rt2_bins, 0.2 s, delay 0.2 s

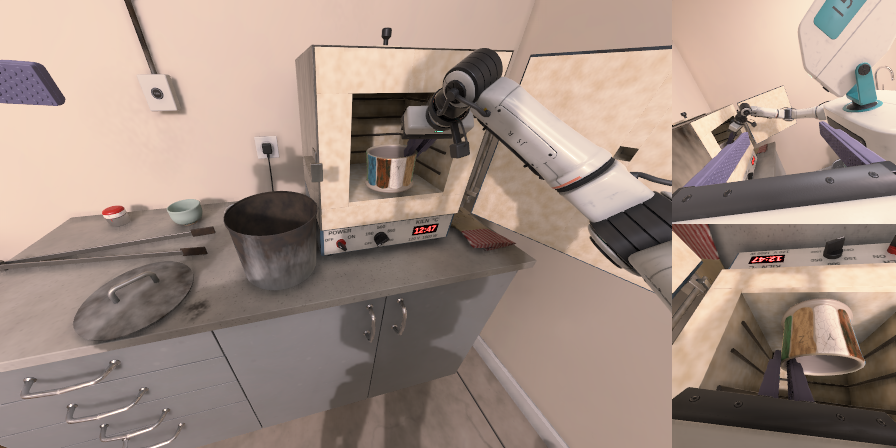R 701 -353 283, 75 -16 -64, 20 98 -1, 12. L 309 145 433, -4 -100 -7, -98 6 -20, 128. Head -13 33. Camera 157 -20 449, 82 -19 -54, -23 -97 0

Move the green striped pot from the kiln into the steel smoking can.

0 103 128 129 132 129 128 255 128 128 128 128 128 128 0 128 128
